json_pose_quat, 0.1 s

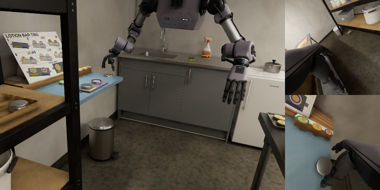R 138 -479 63, -1 0 -100, -21 -98 1, 96, tips 16 -11 123, 26 104 125, 5 104 125, -11 40 66, -27 38 59. L 473 425 138, 0 0 -100, -100 0 0, 96, tips 15 12 123, 26 -105 124, 5 -106 125, -16 -106 122, -40 -102 103. Base. Camera 1428 492 424, -84 -43 -33, -48 88 7
{"right": {"position": [0.138, -0.479, 0.063], "rotation": [0.002, 0.994, -0.107, -0.003], "gripper": 0.096, "thumb": [0.016, -0.011, 0.123], "index": [0.026, 0.104, 0.125], "middle": [0.005, 0.104, 0.125], "ring": [-0.011, 0.040, 0.066], "little": [-0.027, 0.038, 0.059]}, "left": {"position": [0.473, 0.425, 0.138], "rotation": [0.000, 0.707, -0.707, 0.000], "gripper": 0.096, "thumb": [0.015, 0.012, 0.123], "index": [0.026, -0.105, 0.124], "middle": [0.005, -0.106, 0.125], "ring": [-0.016, -0.106, 0.122], "little": [-0.040, -0.102, 0.103]}, "base": [0.000, 0.000, 0.000]}

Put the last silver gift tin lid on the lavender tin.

{"right": {"position": [0.138, -0.480, 0.058], "thumb": [0.015, -0.007, 0.124], "index": [0.026, 0.102, 0.125], "middle": [0.005, 0.102, 0.125], "little": [-0.027, 0.037, 0.059]}}
